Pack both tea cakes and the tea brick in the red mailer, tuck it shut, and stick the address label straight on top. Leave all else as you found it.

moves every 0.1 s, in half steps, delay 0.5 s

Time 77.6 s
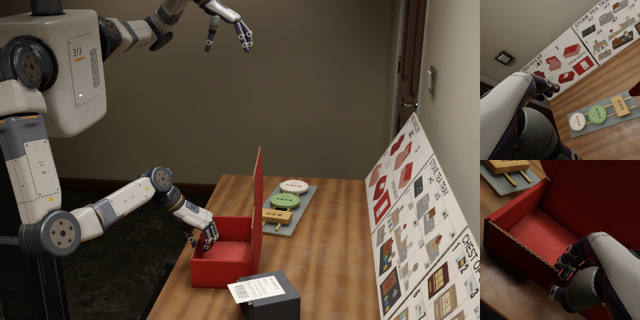C520 R469681582499599510600500501015t515532624i521562625m504562625r488562622l472562609e400633505 L489564659500600500401500516096t515512623i521394624m504394625r487393622l472396602e427560722

R502474501
hold
R500500500
hold
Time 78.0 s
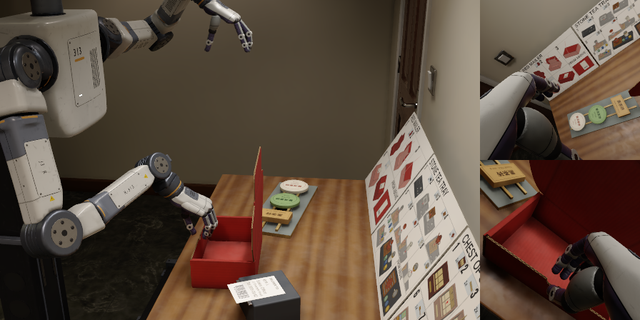C520 R469669582500599510600500501016t515531624i521562625m504562625r488563622l472565609e402633505 L489564659500600500401500516096t515512623i521394624m504394625r487393622l472396602e427560722

Lt500501500i500498500
Lt500507497i500492496m500495498r500498499
Lt498514492i500486492m500487492r500491495l500495497
Lt500520488i500481487m500484489r500488492l499491494
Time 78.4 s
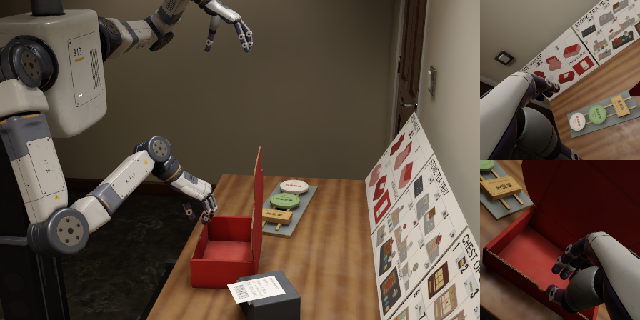C520 R469661582499599510600500501016t515531624i521562625m504562625r488563622l472565609e404632505 L489564659500600500401500516096t515512623i521394624m504394625r487393622l472396602e427560722

Lt500517487i500481485m500485488r500480486l498484486
Lt501511490i500489490r500485489l498484485
Li500494494m500492494r500491492
Lr500496496l499494493
Ll499497497
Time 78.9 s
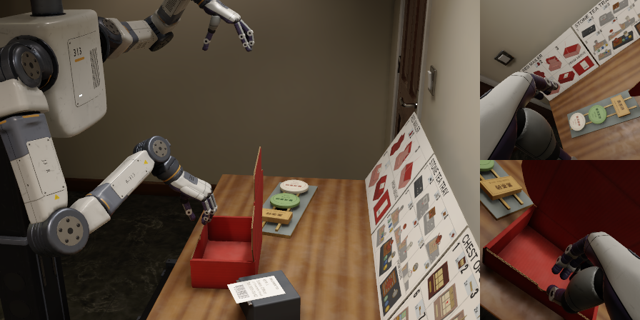C520 R469661582499599510600500501016t515531624i521562625m504562625r488563622l472565609e404632505 L489564659500600500401500516096t514526616i521382619m504382618r487385617l472392600e427560722

R502496491500498500500 L513508503497502500500t500492507i500513510m500512510r500511509l502511511
R502488474498492499500 L536520505494504501500t500488510i500513510m500512510l502511511
R504478452498486499500 L563542510490506503500t500489509i500513510m500513510r500512509l502510509
R506470434498480499500 L584566512486508502500t500491506i500506504m500506504l501504503
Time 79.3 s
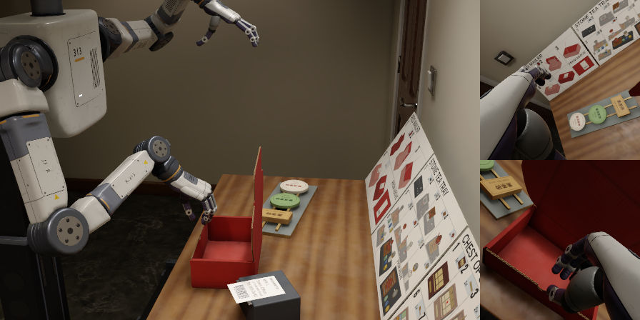C520 R469661582499599510600500501016t515531624i521562625m504562625r488563622l472565609e404632505 L489564659500600500401500516096t515536607i521371608m504372610r487371606l470377586e427560722

R507464419498476499500 L589592513488508503500i500505503m500506503r500505503l500503503
R506462416497474498500e502446403 L575608510492508501500t500496502r500504503
R505462418496474499500 L557620508496506499500t500496501
R505462418497476500500 L544624506498504499500t500498500i500505502m500503501
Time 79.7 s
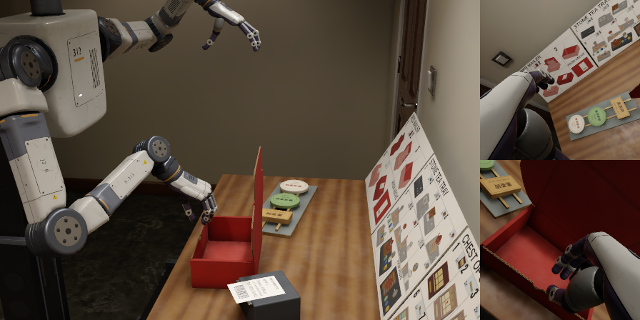C520 R469660579500600509600500505016t515531624i521562625m504562625r488563622l472565609e404631503 L493566659499600498402500518096t515528614i521382617m504381618r487380613l471386595e427561722

R505462418497476500500 L536626505498504499500t500505497i500501500m500500501
R505462415498476499500 L536628505t500501500
R506462416497474498500 L536630505501504498500t500489504i500504502m500503501
R506462416496474499500 L538630504t500477507i500510504m500507501
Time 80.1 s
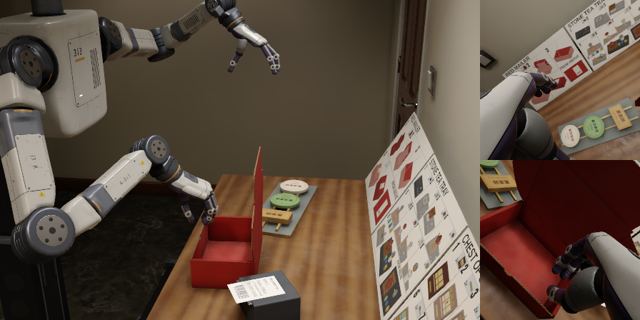C520 R471653563500600507598499521016t515531624i521562625m504562625r488563622l472565609e404624487 L509585661497599490403499524096t515520619i521388620m504387622r487386617l472389598e429570720

R505464418497474500500 L538628504501504498500t500500501i500498499m500499499
R505464418497476500500 L536628505t500508498i500494498
R506464416497476500500 L535628504
R506462416498476499500 L535630504501502498500
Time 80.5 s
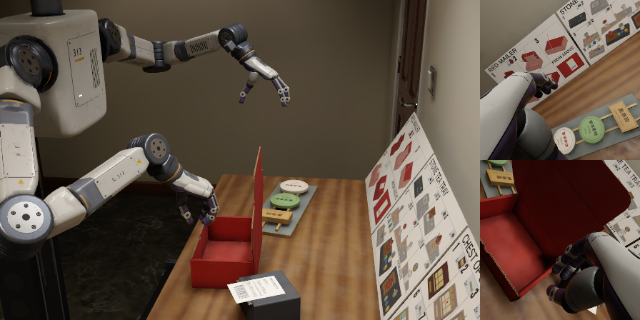C520 R472644545499600505592499539016t515531624i521562625m504562625r488563622l472565609e401606466 L517613663496599489404499526096t515518620i521390621m504388623r487387618l472390598e427583717

R505464418498476499500 L533628503501504498500
R506464416497476500500 L530630503500506500500
R505466425497476500500 L526618502t500500499
R504472440498480499500 L520596503500502497500
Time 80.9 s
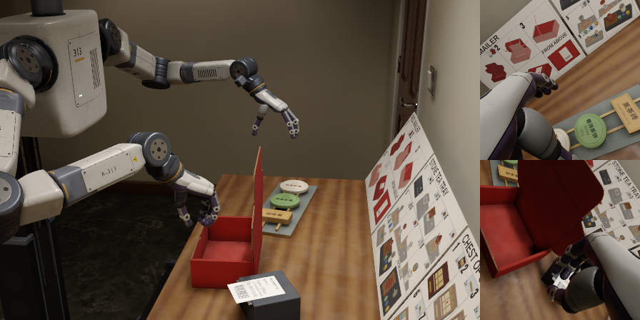C520 R473638530499600502585500553016t515531624i521562625m504562625r488563622l472565609e397594457 L524635664496599490404499528096t515516621i521389621m504388622r487387618l472390598e428592712

R502482461498488499500 L513562503500502497500
R500492480 L504528501
R499496494500498500500
L500500500
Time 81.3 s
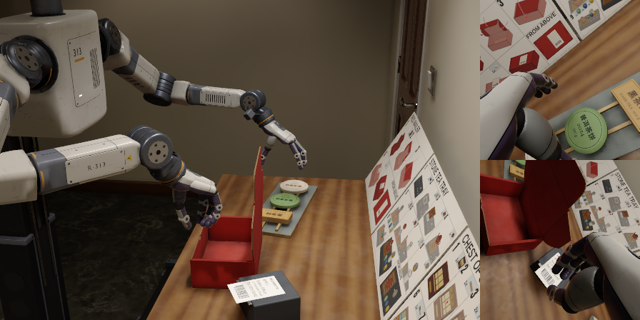C520 R474631514499600500575500566016t515531624i521562625m504562625r488563622l472565609e391580449 L530661664496599490405499531096t515518620i521388621m504388622r487387618l472390598e431604703

hold
hold
L501526496
L499554494
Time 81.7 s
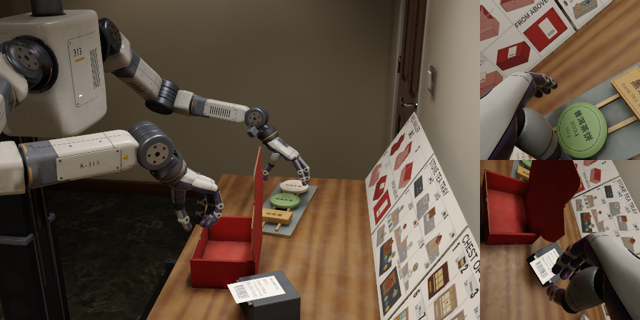C520 R474627507500600500570500572016t515531624i521562625m504562625r488563622l472565609e388574448 L532672664496599489405500532096t515518619i521388621m504388622r487387618l472390598e433609697

L498570493
L500564497
L500550500
L499538502
L500520500
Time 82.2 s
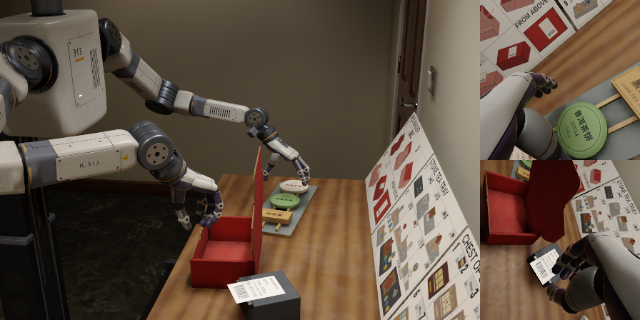C520 R474627507500600500570500572016t515531624i521562625m504562625r488563622l472565609e388574448 L532673664497599489405500532096t515518619i521388621m504388622r487387618l472390598e433609696

hold
hold
hold
Lt500491505i500513505m500512504r500512503l501512507
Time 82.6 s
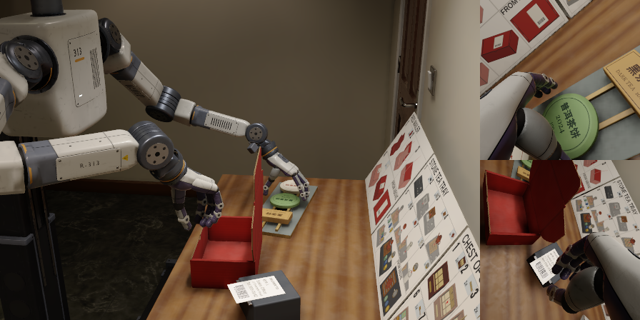C520 R474627507500600500570500572016t515531624i521562625m504562625r488563622l472565609e388574448 L532686664496599489405500532096t515518619i521388621m504388622r487387618l472390598e435614690

hold
Lt500490504i500512503m500511502r500510503
Lt500497501i500500501m500503500r500506501
Lt500487503i500502501m500504500
Lt501473504i500510503m500507501
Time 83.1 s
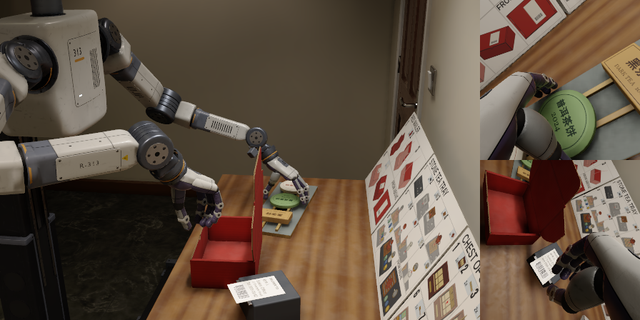C520 R474627507500600500570500572016t515531624i521562625m504562625r488563622l472565609e388574448 L532688663497599489405500532096t515518619i521388621m504388622r487387618l472390598e435614690

Lt501464503i499516504m500511501
Lt501467502i499517503m500512500
R502502501 L500494500t500466502i499521504m500516500r500503500l500503502
L500478500
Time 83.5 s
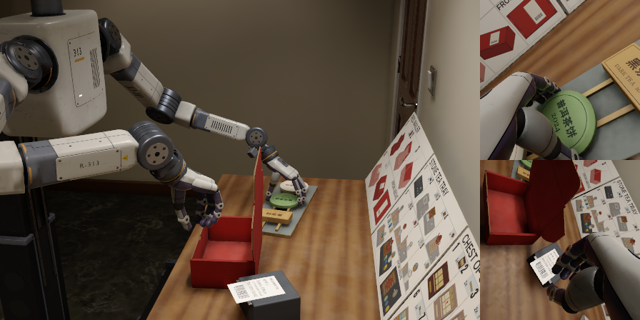C520 R474627507500600500570500572016t515531624i521562625m504562625r488563622l472565609e388574448 L532688664497599490405500532096t515510624i521398625m504399625r488401622l473402605e435614690

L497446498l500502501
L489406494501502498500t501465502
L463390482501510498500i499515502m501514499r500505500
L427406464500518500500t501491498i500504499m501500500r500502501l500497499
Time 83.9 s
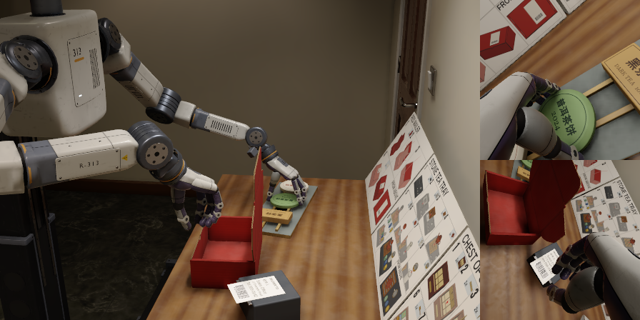C520 R474627507500600500570500572016t515531624i521562625m504562625r488563622l472565609e388574448 L532688664497599490405500532092t515505625i521398625m504399625r488402622l473402605e435614690

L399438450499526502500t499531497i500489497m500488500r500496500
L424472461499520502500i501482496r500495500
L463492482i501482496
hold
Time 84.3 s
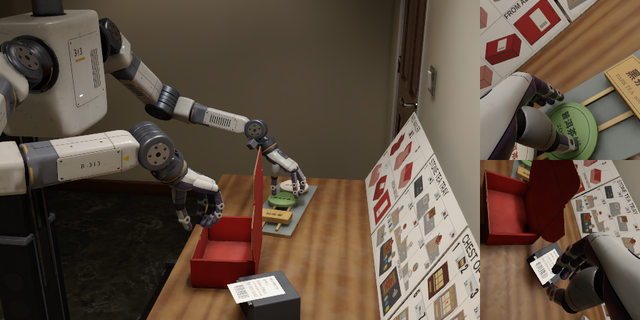C520 R475628507500600500570500572016t515531624i521562625m504562625r488563622l472565609e388575448 L531678663497599490405500533050t515479628i520415629m504412625r488405622l473405607e433611695

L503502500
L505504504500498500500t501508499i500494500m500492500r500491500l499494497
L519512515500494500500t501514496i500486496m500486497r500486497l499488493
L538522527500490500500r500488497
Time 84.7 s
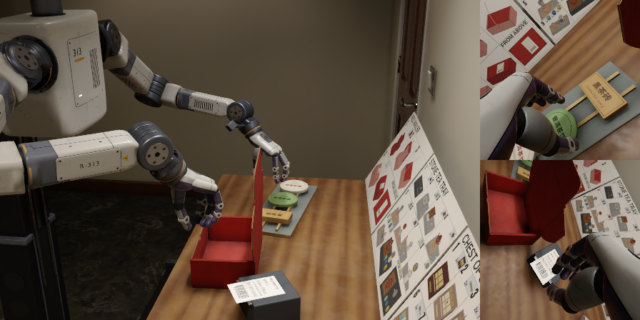C520 R474627507500600500570500572016t515531624i521562625m504562625r488563622l472565609e388575448 L515664655496600491411501545077t515499625i521409628m504404625r487403622l473402606e423604706

L559536541500486500500
L569548545500482500500
L559562541502484501500
L541572529502488501500
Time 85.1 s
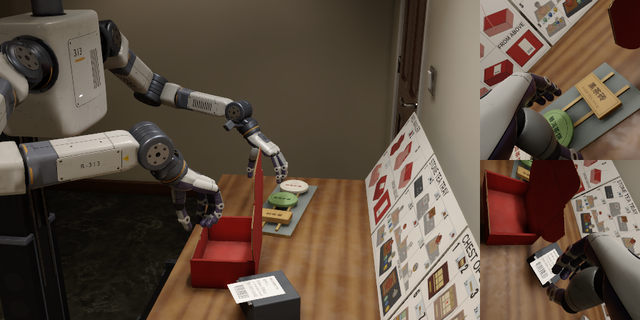C520 R474627507500600500570500572016t515531624i521562625m504562625r488563622l472565609e388575448 L516665656496599491411501545095t515508624i521398625m504398625r487397622l472399604e423605705

L519574515
L506568505
L500550500
L500530500
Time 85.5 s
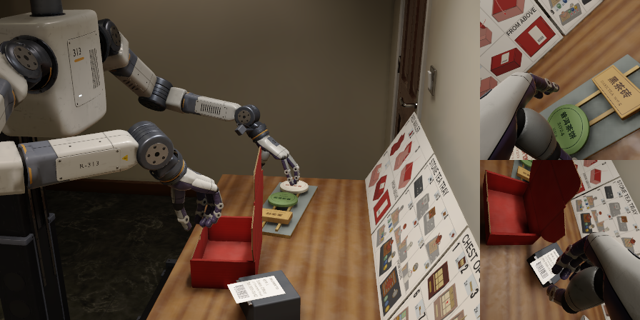C520 R474627507500600500570500572016t515531624i521562625m504562625r488563622l472565609e388575448 L527672664496599490406500535096t516517620i521393624m504389622r487388619l472390599e431609698

hold
hold
hold
Lt500491504i500506502m500508503r500509503l501508505
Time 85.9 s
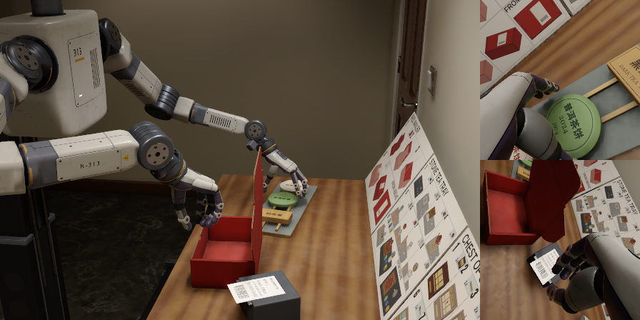C520 R474627507500600500570500572016t515531624i521562625m504562625r488563622l472565609e388575448 L531686666496599490405499532096t515518620i521393624m504389622r487388619l472390599e434613692

L500502500t500488504m500511503r500512503
Lt500488503i500506501m500511502r500511502l500506504
Lt499499500i500499499m500496499r500503500l500503502
Lt500487503i500506502m500497500
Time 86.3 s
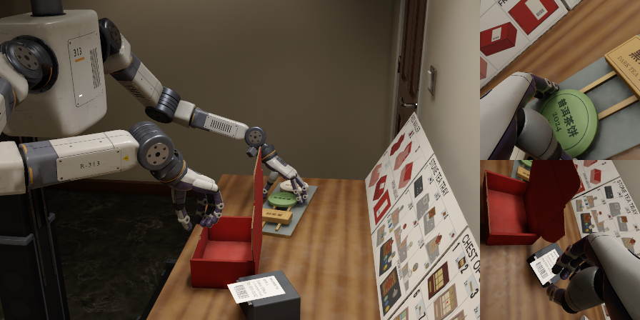C520 R474627507500600500570500572016t515531624i521562625m504562625r488563622l472565609e388575448 L531689666496599490405500532096t515518620i521393624m504389622r487388619l472390599e434614691

Lt500472504i500513502m500501500
Lt501464503i499516503m500507501
Li499518503
L500498500t502465502i499528501m500510501r500507500l500505502
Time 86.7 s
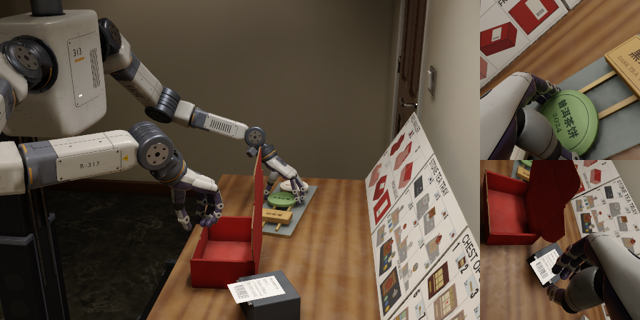C520 R474627507500600500570500572016t515531624i521562625m504562625r488563622l472565609e388575448 L531689666497599491405500532096t515511623i521399626m504400625r487400622l472398604e434614691

L503490500i499531502m500512501
L503474500r500505500l500504502
L502442501t502465502i499524502m501507501
L491418495498502499500t502467502m501505500
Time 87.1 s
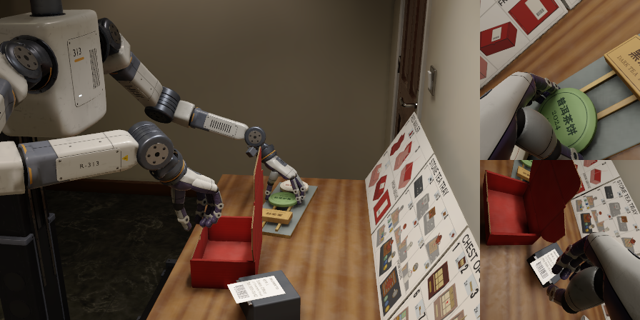C520 R474627507500600500570500572016t515531624i521562625m504562625r488563622l472565609e388575448 L531689666496599491405500532093t515505625i521396625m504398625r487399621l472399604e434614691

L468402483498508499500t502468502i499523502
L438410465500516500500t502469502
L412430450500522500500t502471502
L394458438499528502500t501472502i498522502
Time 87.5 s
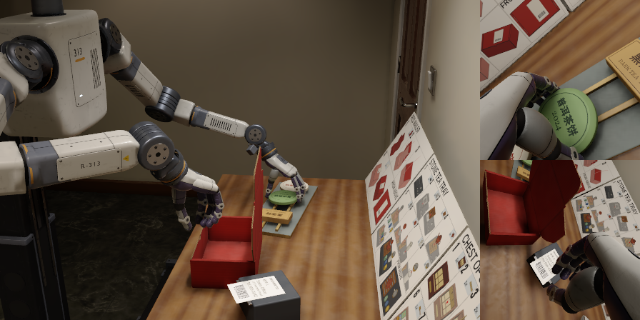C520 R475628507500600500570500572016t515531624i521562625m504562625r488563622l472565609e388575448 L531685666496599491405499532091t515507624i521400625m503401626r487405621l472404607e434613692

L383480432499532502500
L384492428499536502500t501473502m500505500
L392500417499538502500t501474502i499521502
L409502405499540502500t501475502
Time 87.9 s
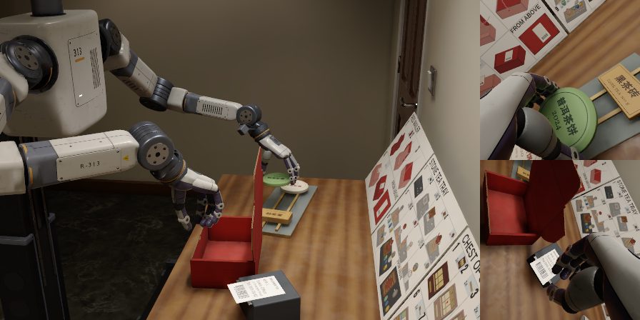C520 R474627507500600500570500572016t515531624i521562625m504562625r488563622l472565609e388575448 L521667661497600491408500540091t516506625i522399625m504400625r487405621l472405607e425605704

L430504388499542502500t501476503i499519502m501504500
L454504376499542502500t501477503i499518502
L476502368499542502500t501478503i499517502m501503500
L488500365499542502500i499519502
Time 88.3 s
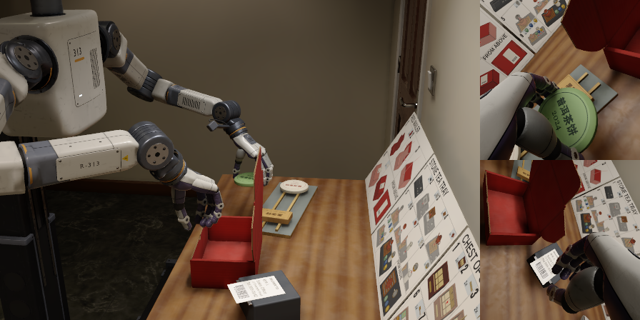C520 R474627507500600500570500572016t515531624i521562625m504562625r488563622l472565609e388575448 L501664649495600492418500558091t516506624i521399625m504401625r487405621l472405607e417601710

L497500364500540500500
L495502365500540500500
L495500362500540500500
L495500370500540500500
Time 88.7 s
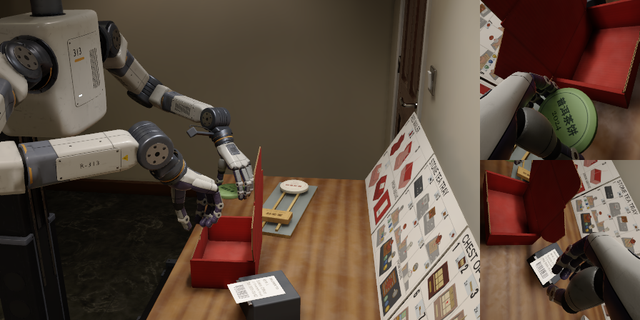C520 R474627507500600500570500572016t515531624i521562625m504562625r488563622l472565609e388575448 L488664627492599494437500578092t516507624i521400625m504401625r487405621l472405607e418605707

L498498392500532500500
L496500424498524499500
L498498460
L499500489
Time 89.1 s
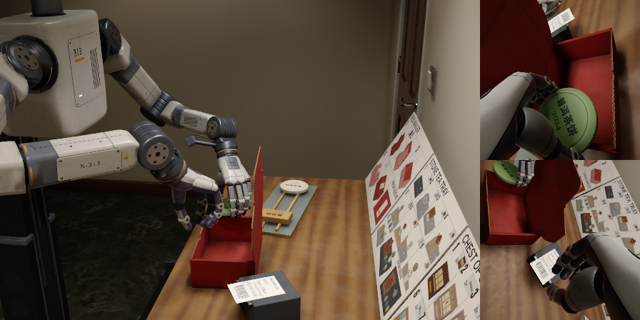C520 R474627507500600500570500572016t515531624i521562625m504562625r488563622l472565609e388575448 L487665597490599497465499594092t516507624i521400625m504401625r487405621l472405607e434618685

hold
L499500502499500502500
Lt500479503i499520503
hold
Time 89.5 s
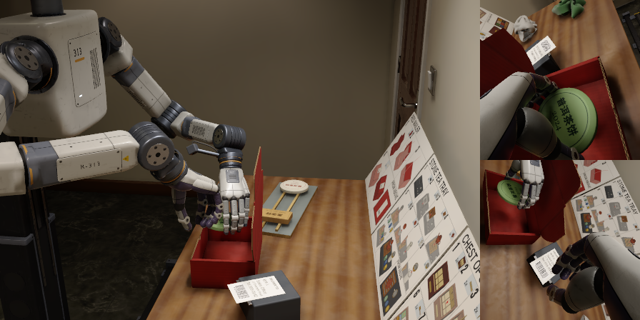C520 R475628507500600500570500572016t515531624i521562625m504562625r488563622l472565609e388575448 L487665580490599499481499598092t516507624i521400625m504401625r487405621l472405607e442621673

hold
L500516500t501476503i499521502
L500540500t501474503i499522502m500504501
L500572500
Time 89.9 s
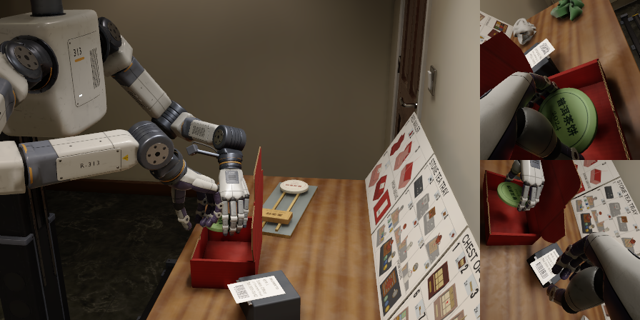C520 R474627507500600500570500572016t515531624i521562625m504562625r488563622l472565609e388575448 L486665580489599498482500598092t516507624i521400625m504401625r487405621l472405607e443621672

L500594500t502474503
L500600500t502473503
L500588500t502472503i499522502
L500564500
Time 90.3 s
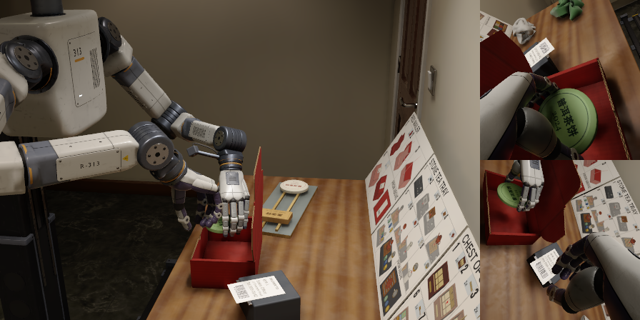C520 R474627507500600500570500572016t515531624i521562625m504562625r488563622l472565609e388575448 L486667580489599498482500598092t515508624i521400625m504401625r487405621l472405607e443621671

L500538500m501504500
L500518500i498523502
hold
hold
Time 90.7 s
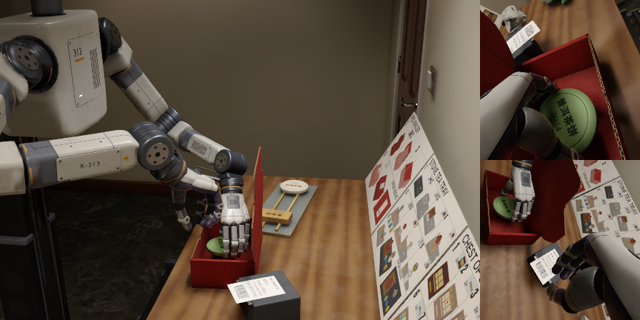C520 R474627507500600500570500572016t515531624i521562625m504562625r488563622l472565609e388575448 L486685580489599498482500598092t515508624i521401625m504401626r487405621l472405607e440624668

Lt501476503i499520502m500503500
Lt501489502i500509501m500501500
Lt500501500i500499500m500499500
Lt500502499m500497500r500497500l500498499
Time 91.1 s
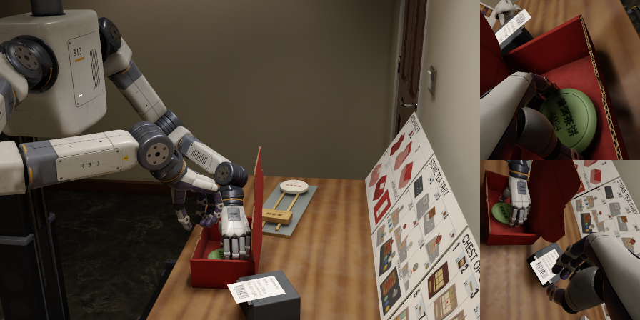C520 R474627507500600500570500572016t515531624i521562625m504562625r488563622l472565609e388575448 L487692580490599498482501598092t515508624i521401625m504402626r487405621l472405607e438626665

Lt500503499i500497500m500495500r500495500l500496498
L500502500t500507496i500491497m500489498r500485498l500491495
Lt500507497m500488498l500491495
Lt500503499i500495498m501490498
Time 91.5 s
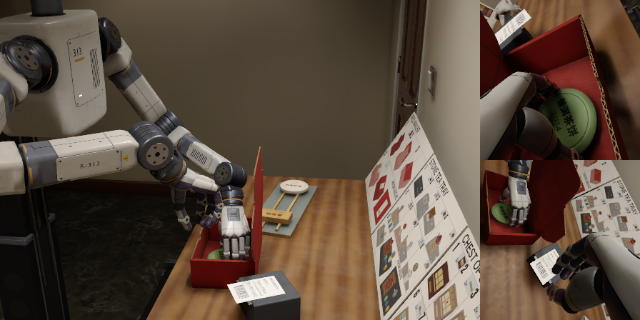C520 R474627507500600500570500572016t515531624i521562625m504562625r488563622l472565609e388575448 L487692580490599497482501598093t516509624i521400625m504401625r487405621l472405607e438626665

Lm500497499r500498500l499495497
L500486500i500501500m500502500l499495497
L500468500
L500432500
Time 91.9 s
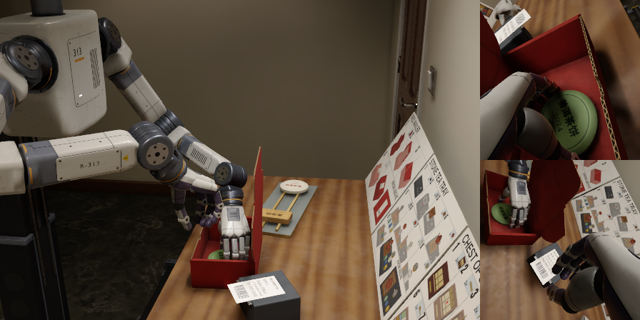C520 R474627507500600500570500572016t515531624i521562625m504562625r488563622l472565609e388575448 L486692580490599498482500598096t516514622i521393623m504394624r487395621l473401605e438626665

L500400500l499496498
L502380514500496500500
L503380532500492500500l499496498
L502416570502484501500l500499499
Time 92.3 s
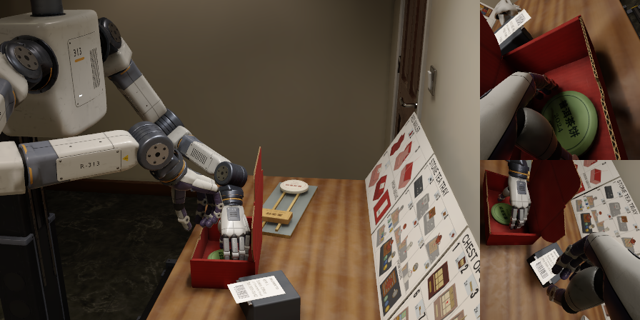C520 R474627507500600500570500572016t515531624i521562625m504562625r488563622l472565609e388575448 L486690580489599498482500598096t516516622i521391622m504389623r487390620l473397603e438626666

L504456606502476501500l500499499
L503492631502472501500l500499499
L504502639500470500500l500498499
L505506640500470500500e431452596
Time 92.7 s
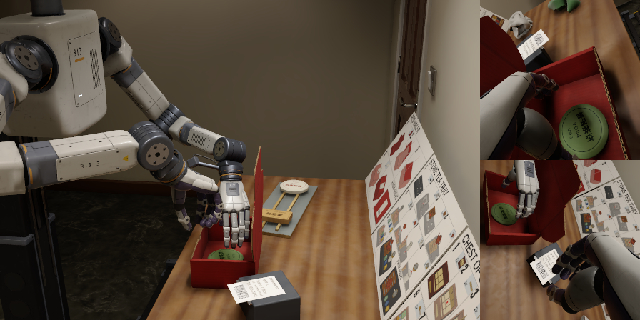C520 R474627507500600500570500572016t515531624i521562625m504562625r488563622l472565609e388575448 L487668583490599498479500598096t516516622i521391622m504390623r487390620l472393601e441621674

L505506640500470500500
L510504637500470500500l499498499
L519502636500468500500
L538502631502466501500
